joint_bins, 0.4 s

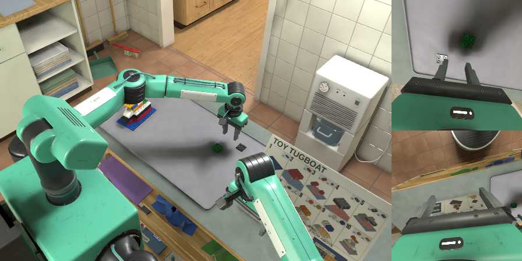R joints 101 65 -78 131 -72 103 -111, 406 -278 255, 0 0 -100, 0 100 0, 110. L joints 89 12 -98 56 94 -83 50, 746 71 71, -1 0 -100, -10 99 0, 43. Torso joints 597. Base. Camera -74 -566 1158, 49 50 -72, 72 -69 1

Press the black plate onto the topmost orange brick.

128 127 128 128 128 128 129 255 122 99 131 85 127 127 112 99 128 128 128 128
